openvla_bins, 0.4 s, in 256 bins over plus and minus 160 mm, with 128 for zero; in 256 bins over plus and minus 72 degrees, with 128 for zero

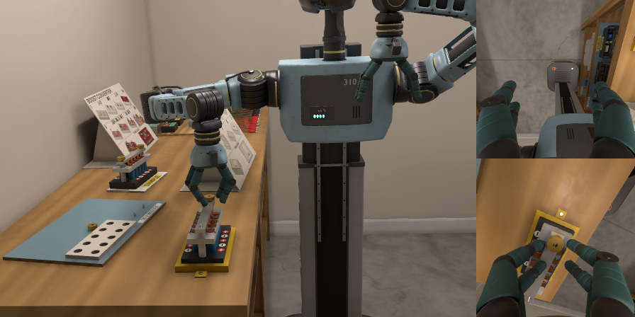R -63 92 1199, 5 96 28, 94 -14 30, 33, tips 19 -25 131, 19 24 131, -19 22 131, -19 -22 130. L 356 -154 1202, 6 96 28, -99 3 10, 112, tips 19 66 131, 19 -66 131, -19 -66 131, -19 66 131. Base. Camera 1390, -5 -96 -28

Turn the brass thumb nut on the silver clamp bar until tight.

135 125 139 123 40 103 73 128 128 128 128 128 128 128 128 128 128 127 128 128 128 128 128 128 128 255 128 128 128 128 128 128 128 128 128 128 128 128 128 128 128
